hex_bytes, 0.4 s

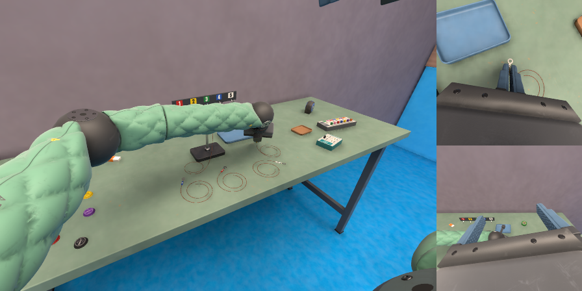R 274 -56 540, -39 21 90, 86 -26 44, 110. L 167 433 760, 12 80 59, 98 0 -19, 5. Camera 1320, 0 52 85, 100 0 0

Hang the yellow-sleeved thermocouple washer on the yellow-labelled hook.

8037FF7F47FF80080000087381E72D800800800FFF
